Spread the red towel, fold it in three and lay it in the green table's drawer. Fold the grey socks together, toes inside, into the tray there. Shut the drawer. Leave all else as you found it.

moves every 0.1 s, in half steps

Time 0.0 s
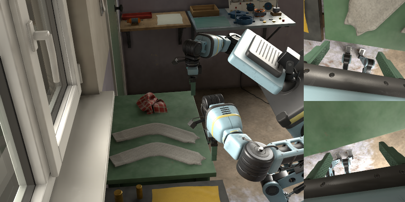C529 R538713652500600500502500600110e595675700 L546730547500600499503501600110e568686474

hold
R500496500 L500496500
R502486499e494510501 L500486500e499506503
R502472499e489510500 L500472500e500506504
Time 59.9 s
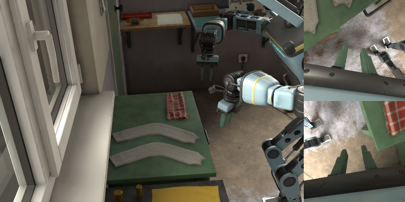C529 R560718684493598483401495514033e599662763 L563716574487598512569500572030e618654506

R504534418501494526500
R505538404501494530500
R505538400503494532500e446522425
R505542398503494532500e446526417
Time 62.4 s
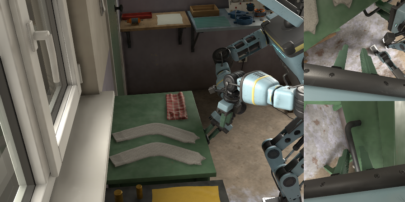C529 R549760613431570481429429499017e582693694 L563716574487598512569500572030e618654506

hold
R500498500
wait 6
R500496500
hold
hold
R512496500
R528496501
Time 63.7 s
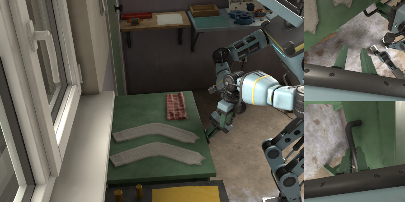C529 R550760613431570481429429498012e582693694 L563716574487598512569500572030e618654506

R558498500
R588498500e506512494
R606498499e508516488
R612500499e512524484
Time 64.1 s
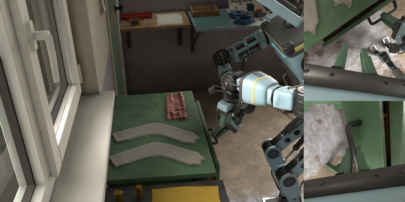C529 R562760614430569482430428498012e583695693 L563716574488599512569500572030e618654506

R616500497e519530480
R618502495e521532477
R620502495e525534471
R618502493e529536467
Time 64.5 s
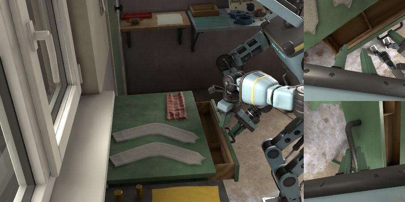C529 R583760614429569483431428498012e587701688 L563716574488599512569500572030e618654506

R610502493496498496500e531536467
R600502491e531534467
R580502490e525526473
R558502490
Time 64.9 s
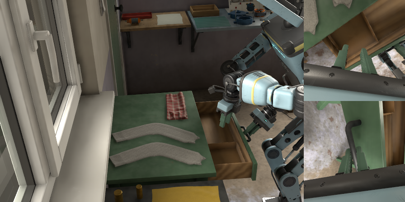C529 R600760615429568483431428498012e592706683 L563716574487599512569500572030e618654506

R538502489
hold
hold
hold
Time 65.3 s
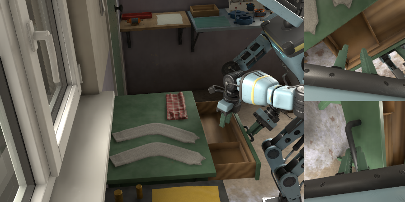C529 R602760615429569483431428498012e593707682 L563716574487599512569500572030e618654506

R518502486496496494520
hold
R508500494498500494500
R502496502498500490500
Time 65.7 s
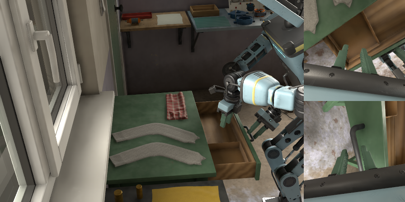C529 R604760613432571482428431499032e593708681 L564716574487598512569500572030e618654506

R508488506499498478500
R516478504499498468500
R522466505499500456500 L498500502
R524456503497504448500 L496502506
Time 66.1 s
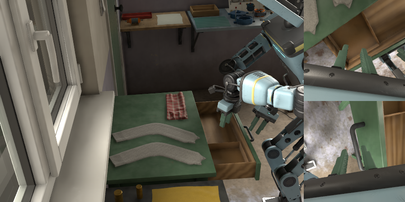C529 R608754615453586480412452499032e590707688 L563716574487598512569500572030e618654506

R516448502495512448500e491494534 L488504518
R508446502495522452500e493498524 L477504529
R492446506497532456500e492492518 L467506541
R476446511501540462500e480470513 L461508551
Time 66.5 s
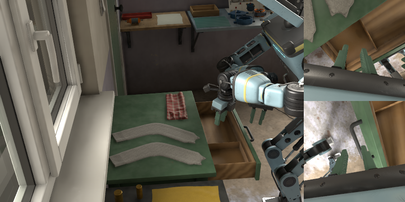C529 R608742616482597483403485517032e589706693 L558717581488599512569500572030e611654511

R455442519507544468500e462436513 L452508561
R443442526511546472504e454414515 L448510567500500500506
R435446532513546476500e457410523 L448510567500498500500
R431456538513546480500e471434531 L452510563500494500500
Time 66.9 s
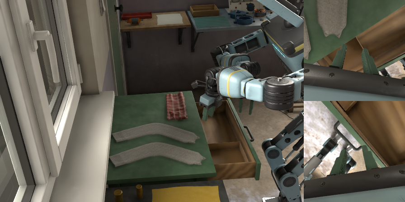C529 R596730621498600495413500548036e580690697 L547720595488599511568500573036e598654523

R425472548508542488500 L459510555500488498500
R420490558504536494500 L463510547500482498500
R418500564502532498500 L467510543498478498500
R418506564500532500500 L469510541498478498500
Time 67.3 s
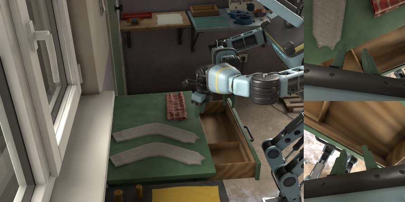C529 R581728632501600498427503568036e578685709 L540722604488599509559499580036e589656535

R416508566500532502500 L469510539498478496500
R416506566500532502500 L469510539500476496500
R416506566500532502500 L469510541500476496500
R416506566500532502500e507488544 L469510539498478498500e478502557
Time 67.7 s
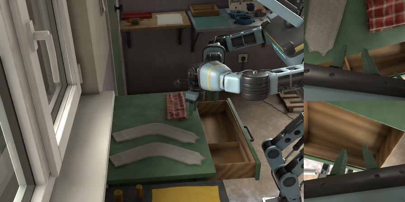C529 R560729648500600497448502585036e580685721 L532724614490599506543498590036e584658547

R418508566500532502500 L469510539498478498500e480502557
R418506566500532502500 L469510539498476496500e482504562
R418506566500532502500 L469512539498476496500
R416506566500534502500 L469510541498478498500
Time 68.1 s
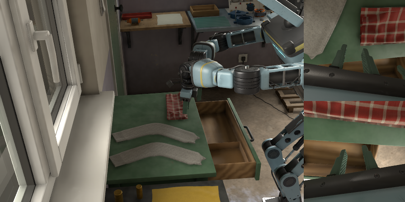C529 R543731662498600497470502595036e582682729 L525726623492600503526499596036e580659560

R416508566502534502500 L469512541500478496500
R416506566502532502500 L469510539500476496500
R420504562500530502500 L469510537498478498500
R428504556500528502500 L473508535498480498500
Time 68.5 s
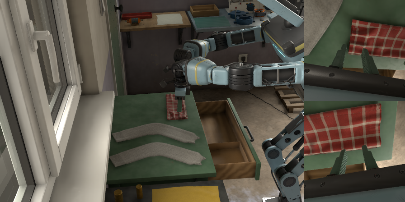C529 R525732676498600498494502600036e582681730 L519728631494600501510500600036e578662575

R449504543500520502500 L481506528498486498500
R467502527500512502500 L488504518500490500500
R484500512500506502500
hold
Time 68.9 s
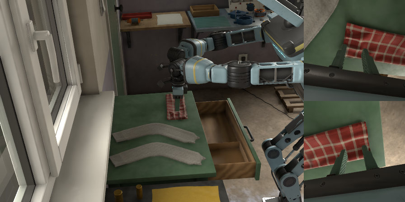C529 R519732681497600498502502600036e581680728 L517729634495600500503500600036e578664584

hold
hold
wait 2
R500502500 L498500500
hold
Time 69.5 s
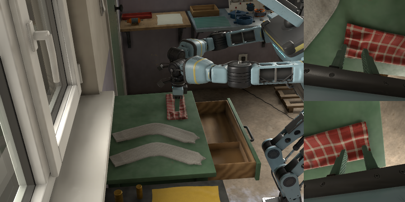C529 R519733680496600498502502600036e581680728 L517729634494600501504500600036e578664584

R500502500
hold
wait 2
R500504502502502500500 L500510502
R498508504 L500520502
